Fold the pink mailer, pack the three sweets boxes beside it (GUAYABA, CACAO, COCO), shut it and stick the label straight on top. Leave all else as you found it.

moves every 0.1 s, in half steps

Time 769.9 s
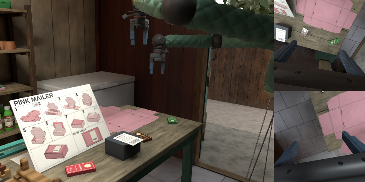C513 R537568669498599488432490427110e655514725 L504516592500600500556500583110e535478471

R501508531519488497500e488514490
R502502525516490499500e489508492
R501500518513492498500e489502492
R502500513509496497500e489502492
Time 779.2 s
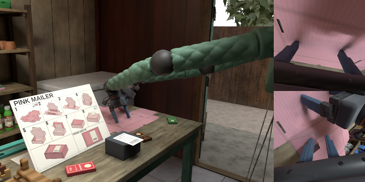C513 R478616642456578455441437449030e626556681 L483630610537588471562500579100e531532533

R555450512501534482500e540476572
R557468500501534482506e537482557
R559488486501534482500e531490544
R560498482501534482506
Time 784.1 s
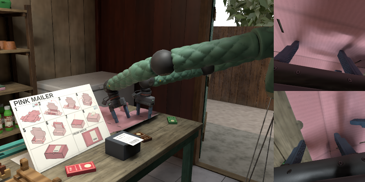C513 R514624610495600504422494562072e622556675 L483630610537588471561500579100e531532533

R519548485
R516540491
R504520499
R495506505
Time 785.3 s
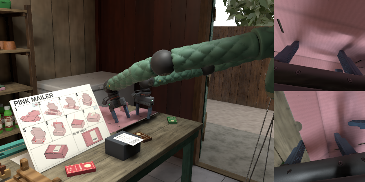C513 R512623611492600500421494562074e623556675 L483630610537588471561500579100e531532533

R476468522485500514500
R473474526483498515500
R473478528483498515500
R473484528485498514500
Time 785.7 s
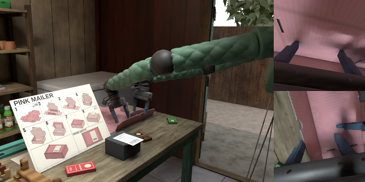C513 R507618615483598488421495562073e626556680 L483630610537588471561500579100e531532533

R475490526487500514485
R485500530487498518500
R491508537485498526484
R499512542485498526500
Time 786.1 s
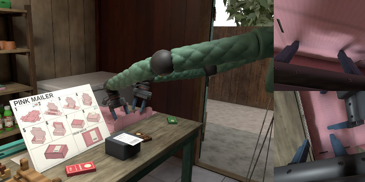C513 R504618621471593478422490562052e632560686 L483630610537588471561500579100e531532533

R499512540488498524500
R496512534491498517500
R493514529492498511500
R488516520492498509500
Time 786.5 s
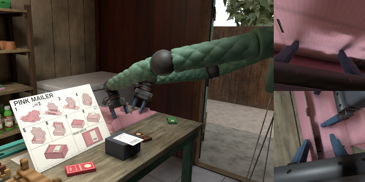C513 R502620627462587470422487561052e639565691 L483630610537588471561500579100e531532533

R489518518495498507497
hold
R497506506500500502500
R499506506
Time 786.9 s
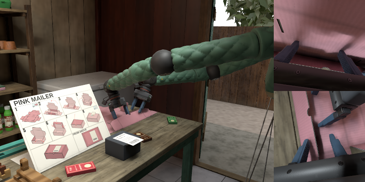C513 R501621628460586467422487561050e640567691 L483630610537588471561500579100e531532533

hold
hold
hold
hold
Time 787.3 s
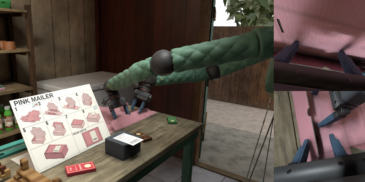C513 R501621628460586467422487561050e640567691 L483630610537588471561500579100e531532533

R525496496499500504500e522514512
R550488493497498506500e543520530
R567498500
R565510510
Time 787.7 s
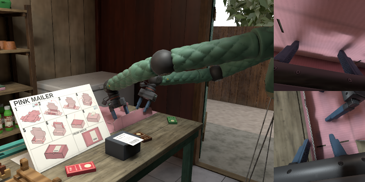C513 R511620627458584466422486561049e647570696 L483630610537588471561500579100e531532533

R561518525498500498500
R552516538496500497500
R538514547497500495500
R522510549
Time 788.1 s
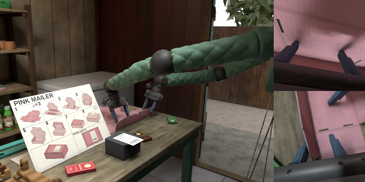C513 R520623634459584465422488561049e657572704 L483630610537588471561500579100e531532533

R489504541
R458500529501500496500
R441498510505500495500
R439498491510500492500
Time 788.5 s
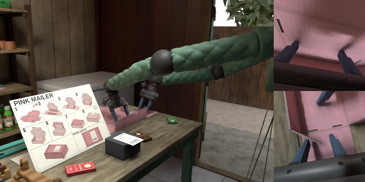C513 R512623640462586466421490561049e653569702 L483630610537588471561500579100e531532533

R446500474512502492500
R452502463512502492500
R466508453512502492500
R475512449511502494500
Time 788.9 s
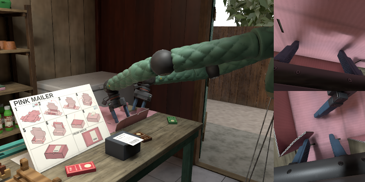C513 R503624632468591473421490561049e639564692 L483630610537588471561500579100e531532533

R490514454507502495500
R501514460505502497500
R510514467
R514514468 L511530494
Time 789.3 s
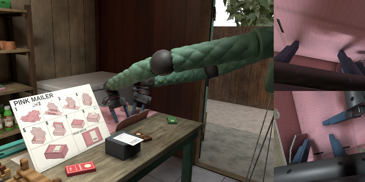C513 R503626624469592476422490561049e635564687 L483630610537588471561500579100e531532533

R510510479 L511496494
R503500494 L505460493502502502493e492474478
R495480515 L472442487510500510500e488462467
R492458533 L432442482519498518485e490464466
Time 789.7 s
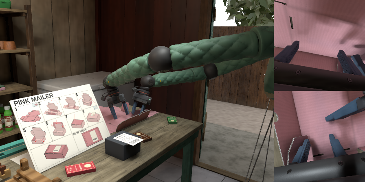C513 R503625624469592476422490561049e635565687 L479623608533591475562499579088e529527527

R498442546497500504500 L413462476524498523500
R503436551495498503516 L408472480524500525491
R503438541497498495500 L406486479524498525500
R495444519501500484540 L404500479524498525491
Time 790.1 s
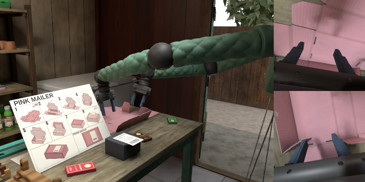C513 R503613633470592474421491561061e637559693 L462618605520597489561496579076e528523518

R479466492508502475500 L403514477524498523500e503516494
R471496470513502472517 L412526480522498522500
R470536464514500478500 L439546487517498517500
R479568472510500490500 L474562495
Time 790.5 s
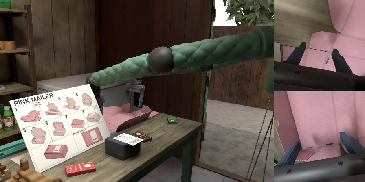C513 R496614628487597482421500561100e624551682 L444625600505600505561493579067e529527515

R491586484505500497500 L497556504
R497588493 L503540505
R502572498 L504518501
R502550498
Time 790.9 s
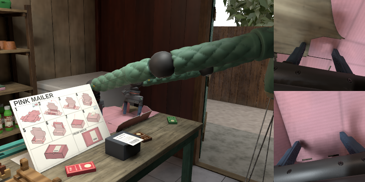C513 R495629626487598483421500561100e621556673 L444631601504600505561493579067e530532518

R502536500 L504504499
R502532500 L504504499500500500500
R502534498
hold
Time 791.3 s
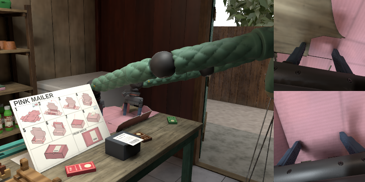C513 R495631626487598483421500561099e621557672 L444631601504600505561493579067e530533519

hold
R504538499 L511504506500502500500
R502542498500500500500 L520504512500504500500
L524504516502504498500
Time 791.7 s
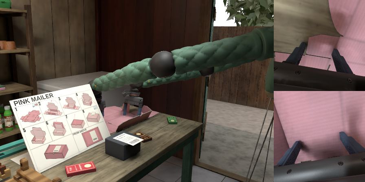C513 R495631626488598484421500561099e621557671 L446631602503600505563494578068e530532518

L518502515502502498500e501500508
L510498510502500498497e498496510
R502542498 L510492510
R502542498 L510482510
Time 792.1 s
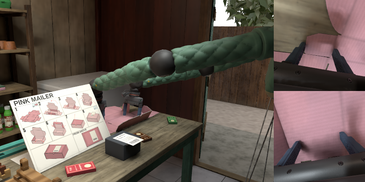C513 R495631626488598484421500561099e621557671 L446630602503600505563494577069e529531518

L512476512
L514470515
L517468517
L520464522505500493500
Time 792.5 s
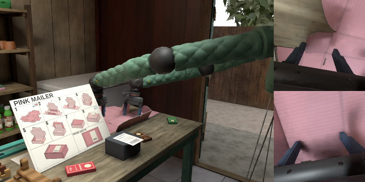C513 R495631626488598484421500561099e621557671 L447624603503600505563495577069e529528516

L524464527510500490500
L527466531514500488500
L530470536517500487500
L534474538517500485500
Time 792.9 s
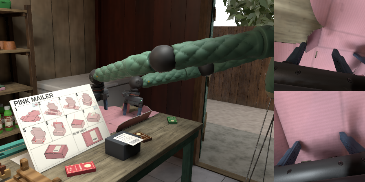C513 R495631626488598484421500561099e621557671 L451615608509599512562485577067e528526513

L535482543517500485500e501506506
L542500550514500488500e502510513
L547520555510502492500e504520521
L547540557510502492500e507532528
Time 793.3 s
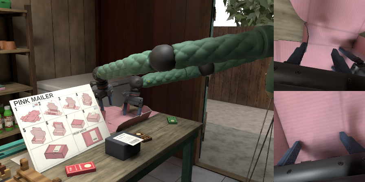C513 R495631626487598484421500561099e620557671 L460613618516597519561475575064e528526514

L540558548509500494500
L529558533507500495500
L522536526507500497500
L516530515505500497500
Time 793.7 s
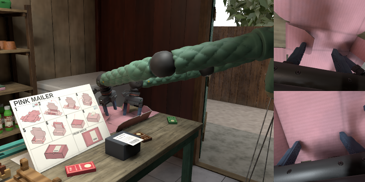C513 R495631626488598484421500561099e621557671 L465623624519595523560470574066e530532518

L512532510
L507522507
L504506503
L499474496502506502500
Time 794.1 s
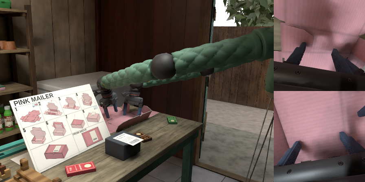C513 R495631626488598484421500561099e621557671 L465626625519595523560470574066e530535520

L496446487502514502500e492470486
Re503526480 L490430478499524506500
L491436470499532508500
L496452465498536510500
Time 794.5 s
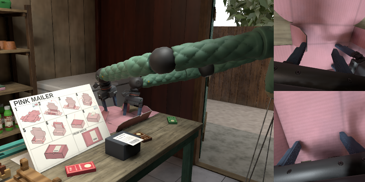C513 R495631626488598484421500561099e621558671 L464613620519596520574473561066e529528515

L499462459498538510500
L504476452498538510500
L511486449499538508497e499484459
L513490448499536508497e499484457
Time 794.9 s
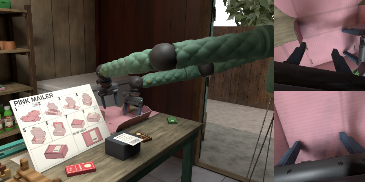C513 R495631626488598484421500561099e621558671 L465608610517598514590479539066e528523506

L513490448498538510500e502484454
L515494448498536510500e502486456
L514494444498538510500
L516494446499536508500
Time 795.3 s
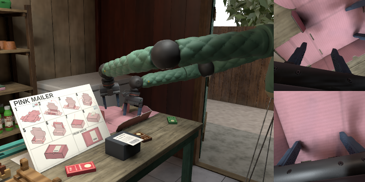C513 R495631626488598484421500561099e621558671 L468607599512599509598486513063e529520494

L518494446499536508500
L520496447498538510500
L524500443498538510500
L529502442498538510500
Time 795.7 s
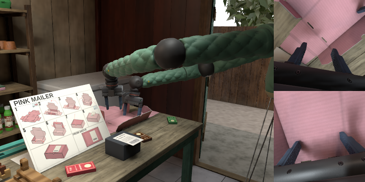C513 R495631626488598484421500561099e621558671 L472606587508600506599493487063e531518482

L531506440499538508500e514490442
L535508441499536508500e517486438
L537510440498536510500
L537510442498536510500
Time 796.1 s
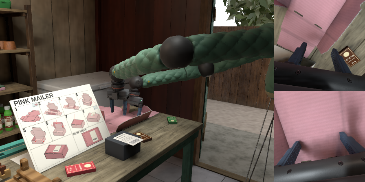C513 R495631626488598484421500561099e621558671 L479607575502600504592500462063e534515469

L534510445499536508500
L522506465499524504500
L511504486
L502500500500500500500
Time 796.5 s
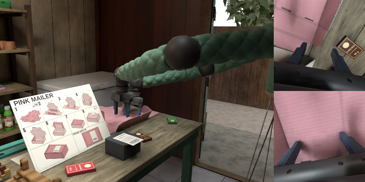C513 R495631626488598484421500561099e621558671 L483608569499600503586502449063e537515461

hold
L500506502500502500495
L498530500499514504500
L496558499499526508488
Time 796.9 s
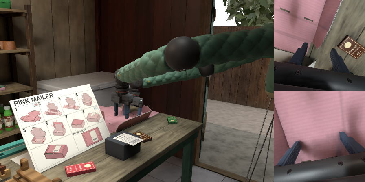C513 R495631626488598484421500561099e621558671 L482612569498600503583504444051e537516461

L498572498499524506500e498522514
L498568502499514504500e494520521
L485546518
L469524537
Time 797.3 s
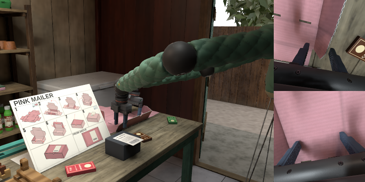C513 R495631626488598484421500561099e621558671 L480624571496600503577505436051e536520465

L459506548
L461500550502500498500
L470494556507500495500
L483490560512500492500
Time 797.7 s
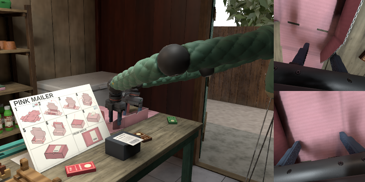C513 R495631626488598484421500561099e621558671 L472623581499600506577505437051e533523476

L498492567514500490500e490512545
L511500567516500489500e493514539
L525508563519500487500e497520528
L536518551517500487500e501526518
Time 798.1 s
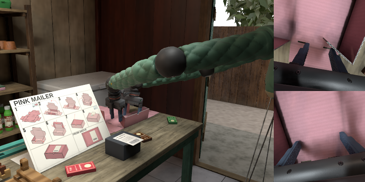C513 R495631626488598484421500561099e621558671 L475624594507598517577505437051e532526483

L543520534512502490500
L542516518507502495500
L538514503504500499500
L535514498
